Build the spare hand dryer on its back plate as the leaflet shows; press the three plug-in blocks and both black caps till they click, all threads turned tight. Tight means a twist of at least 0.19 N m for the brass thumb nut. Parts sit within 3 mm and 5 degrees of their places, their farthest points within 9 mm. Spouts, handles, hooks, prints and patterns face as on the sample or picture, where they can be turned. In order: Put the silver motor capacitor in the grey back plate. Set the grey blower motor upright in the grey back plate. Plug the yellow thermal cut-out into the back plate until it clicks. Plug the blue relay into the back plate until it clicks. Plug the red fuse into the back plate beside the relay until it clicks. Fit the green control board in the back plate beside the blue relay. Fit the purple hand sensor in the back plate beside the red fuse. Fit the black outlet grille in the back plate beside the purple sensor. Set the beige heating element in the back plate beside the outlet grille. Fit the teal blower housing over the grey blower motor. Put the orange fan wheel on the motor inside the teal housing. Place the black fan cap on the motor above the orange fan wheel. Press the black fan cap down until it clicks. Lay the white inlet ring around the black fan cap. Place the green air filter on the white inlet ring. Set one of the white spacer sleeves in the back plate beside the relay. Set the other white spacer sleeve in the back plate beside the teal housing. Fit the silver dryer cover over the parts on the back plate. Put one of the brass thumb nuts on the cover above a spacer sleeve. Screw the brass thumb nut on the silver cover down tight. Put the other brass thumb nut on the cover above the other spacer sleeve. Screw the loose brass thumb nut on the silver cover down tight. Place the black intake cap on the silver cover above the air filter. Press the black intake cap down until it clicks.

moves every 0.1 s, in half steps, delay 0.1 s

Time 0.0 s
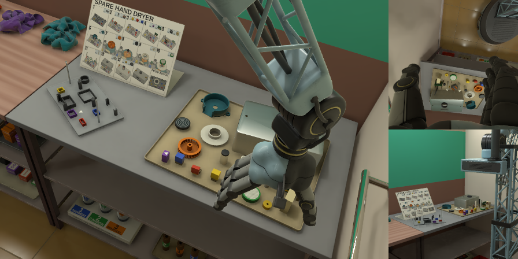C546 R546658358500600500405500530152t500408676i530590678m500590678r470590678e473503329

hold
R499500502
R499500504 B500500499
R499500504 B500500498
R499500504 B500500496
R498500506500498500500 B500500495
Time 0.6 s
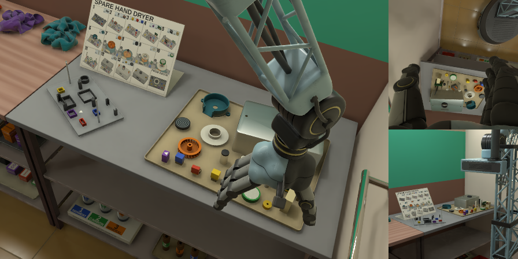C546 R546658358500600500405500530152t500408676i530590678m500590678r470590678e474503329

R499500508 B500500493
R500498511500498500500 B500500492
R499498515500498500500 B500500491
R498500518 B500500490
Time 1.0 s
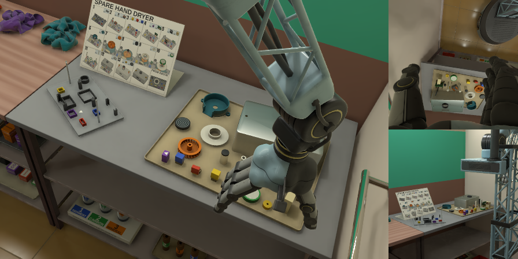C546 R546658356500600500405500531152t500408676i530590678m500590678r470590678e473503328

R498500523500496500500 B500500489
R499500525500496500500 B500500488
R499500527500496500500 B500500487
R498500529500496500500 B500500486
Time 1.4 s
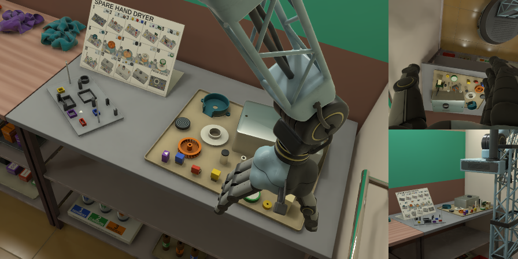C546 R546658355500600500405500532152t500408676i530590678m500590678r470590678e474503327

R497498531500494500500 B500500485
R498498535500494500500 B500500484
R499500538500494500500 B500500483
R498500540500494500500 B500500482
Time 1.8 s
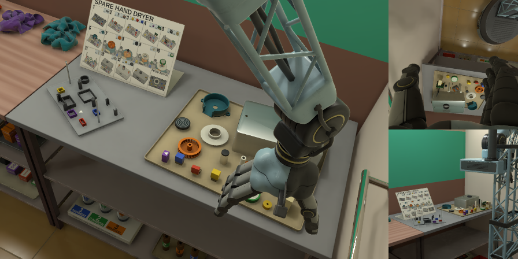C546 R546658354499600500405500532152t500408676i530590678m500590678r470590678e474502326

R498500542500494500500 B500500481
R496500545500494500500 B500500480
R497500548500492500500 B500500479
R499500551500492500500 B500500478
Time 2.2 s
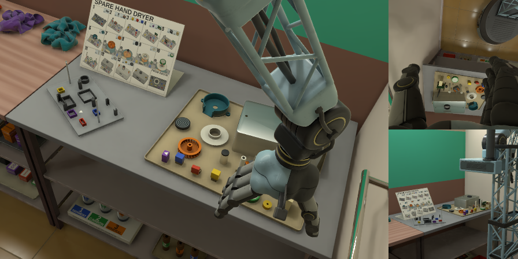C546 R546658352499600500406500533152t500408676i530590678m500590678r470590678e474502325

R498498552500492500500 B500500478
R497500554500492500500 B500500477
R496500556500490500500 B500500476
R496500556500490500500 B500500476
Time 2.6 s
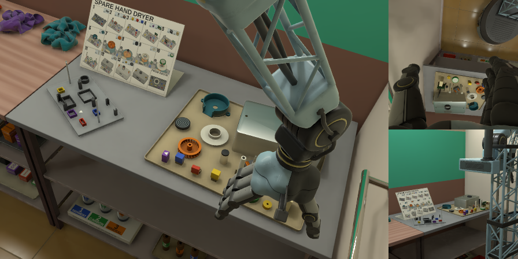C546 R546658351500600500406500533152t500408676i530590678m500590678r470590678e475502324

R498498559500490500500 B500500476
R496498563500490500500 B500500475
R496500564500490500500 B500500474
R496500563502492501500 B500500474
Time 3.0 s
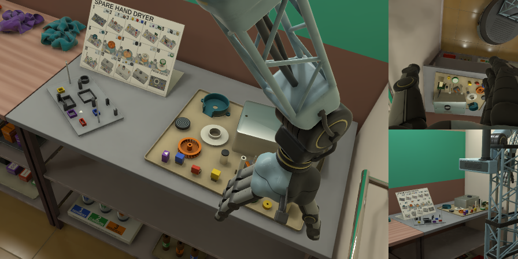C546 R546658351499600499406500533152t500408676i530590678m500590678r470590678e475502322

R498500563502490501500 B500500474
R497498565500490500500 B500500474
R499500568500490500500 B500500473
R499500568500490500500 B500500473
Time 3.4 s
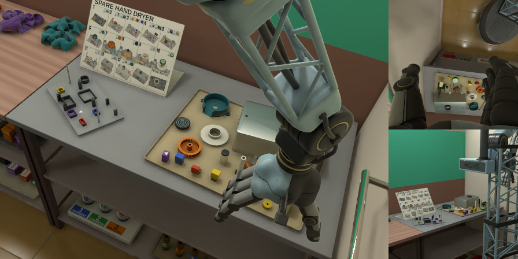C546 R546658350499600500406499534152t500408676i530590678m500590678r470590678e476502321

R497500567500490500500 B500500473
R497498567500490500500 B500500474
R496498569500488500500 B500500473
R496500569500488500500 B500500473
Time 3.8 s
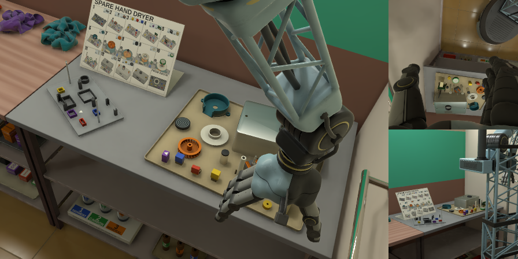C546 R546658350499600500406499534152t500408676i530590678m500590678r470590678e476502320

R497500567500490500500 B500500473
R497500567501490498500 B500500474
R497500567501490498500 B500500474
R498500570500490500500 B500500475
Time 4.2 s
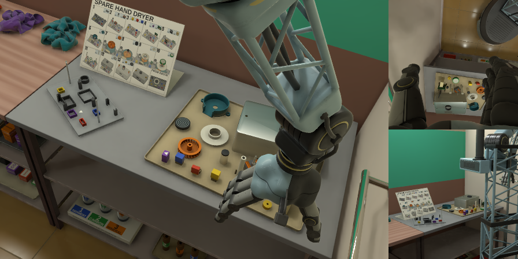C546 R546658350500600500406500534152t500408676i530590678m500590678r470590678e477501319

R499498568500490500500 B500500475
R499500566502488501500 B500500475
R498500563502488501500e511504523 B500500476
R497500561500490500500e512504526 B500500477
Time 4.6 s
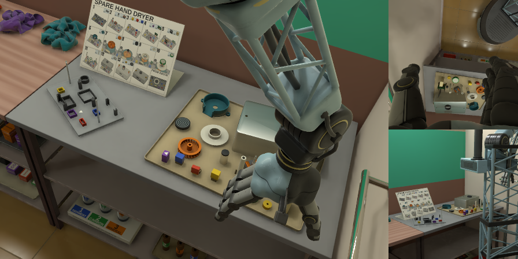C546 R546658351500600500406500533152t500408676i530590678m500590678r470590678e477501318

R496500563500492500500 B500500477
R496500563500492500500 B500500477
R498500559500490500500 B500500478
R496498556500490500500 B500500479
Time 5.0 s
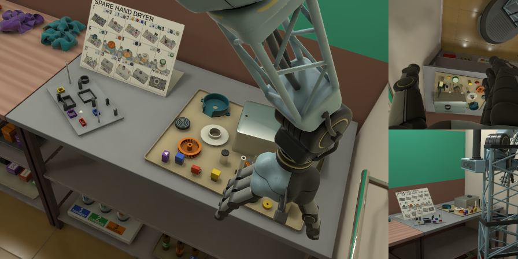C546 R546658351500600500406500534152t500408676i530590678m500590678r470590678e478502316

R496500556500492500500 B500500480
R496500556500492500500 B500500481
R498500552500492500500 B500500482
R499498551500492500500 B500500482
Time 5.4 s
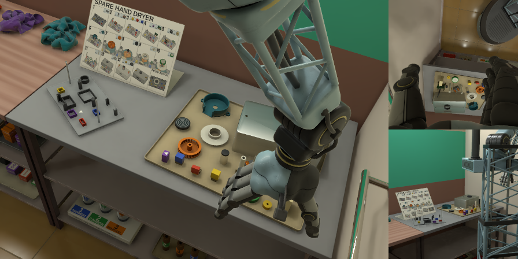C546 R546658352500600500406500533152t500408676i530590678m500590678r470590678e479502316

R498500546500492500500 B500500483
R496500545500492500500 B500500484
R498500542500494500500 B500500486
R499498542500494500500 B500500487
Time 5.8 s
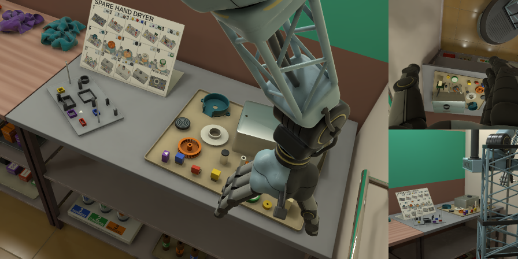C546 R546658353500600500405500532152t500408676i530590678m500590678r470590678e479502316

R499500538500494500500 B500500488
R498500533500494500500 B500500489
R497500531502494501500 B500500490
R498500529 B500500491
